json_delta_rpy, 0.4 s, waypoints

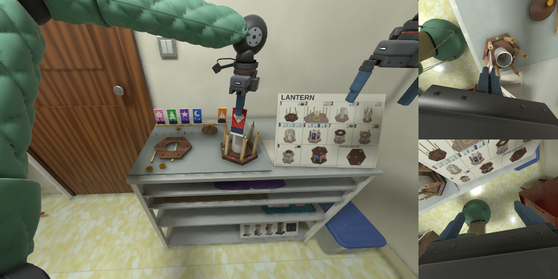R 561 -356 321, 0 0 -100, 0 -100 0, 110. L 607 -18 240, 0 0 -100, 95 -33 0, 3. Base. Camera 146 11 446, 80 13 -59, 16 -99 0

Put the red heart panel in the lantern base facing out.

{"right": {"position": {"x": -0.1, "y": 0.0, "z": 0.0}}, "left": {"position": {"x": -0.4, "y": 1.3, "z": -57.5}, "grip": 0.00}}
